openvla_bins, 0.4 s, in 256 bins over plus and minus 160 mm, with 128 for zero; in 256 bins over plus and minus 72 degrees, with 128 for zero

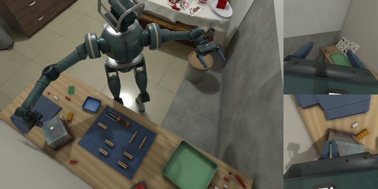R -688 206 1211, -1 48 87, 52 -74 42, 8. L 408 -179 1000, 38 87 -32, -92 33 -20, 110. Base. Camera 1308, 1 -48 -88

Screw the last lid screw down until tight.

127 128 128 127 129 128 54 128 128 128 128 128 128 255 128 128 128
